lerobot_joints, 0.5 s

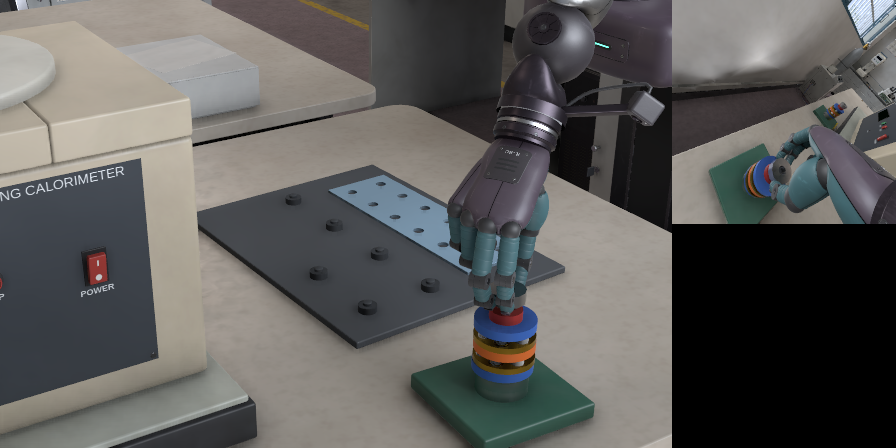R joints -59 51 -23 98 -70 -7 91, 495 373 130, 0 0 -100, 86 51 0, 28, tips 15 24 124, 24 67 125, 6 67 125, -10 40 62, -21 39 56. Torso joints 727. Base. Camera 1063 1104 631, -42 -80 -43, -88 47 -1
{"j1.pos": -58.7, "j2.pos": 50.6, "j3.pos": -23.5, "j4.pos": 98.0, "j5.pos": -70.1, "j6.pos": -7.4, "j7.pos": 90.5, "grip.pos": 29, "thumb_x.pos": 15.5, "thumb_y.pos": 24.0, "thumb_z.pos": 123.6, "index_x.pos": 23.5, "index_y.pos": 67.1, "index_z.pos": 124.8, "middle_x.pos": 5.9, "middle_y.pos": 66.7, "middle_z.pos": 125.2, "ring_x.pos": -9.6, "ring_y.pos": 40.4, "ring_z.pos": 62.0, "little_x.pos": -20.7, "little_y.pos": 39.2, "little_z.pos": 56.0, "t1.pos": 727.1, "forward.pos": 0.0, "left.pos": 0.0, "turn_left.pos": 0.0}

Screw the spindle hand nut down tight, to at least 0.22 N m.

{"j1.pos": -57.9, "j2.pos": 54.0, "j3.pos": -10.2, "j4.pos": 84.9, "j5.pos": -45.6, "j6.pos": 39.6, "j7.pos": 109.4, "grip.pos": 13, "thumb_x.pos": 16.2, "thumb_y.pos": 36.7, "thumb_z.pos": 121.2, "index_x.pos": 22.6, "index_y.pos": 60.5, "index_z.pos": 123.9, "middle_x.pos": 6.3, "middle_y.pos": 58.3, "middle_z.pos": 123.3, "ring_x.pos": -9.7, "ring_y.pos": 41.5, "ring_z.pos": 56.5, "little_x.pos": -21.2, "little_y.pos": 40.3, "little_z.pos": 52.0, "t1.pos": 727.0, "forward.pos": -0.2, "left.pos": -0.2, "turn_left.pos": 0.0}
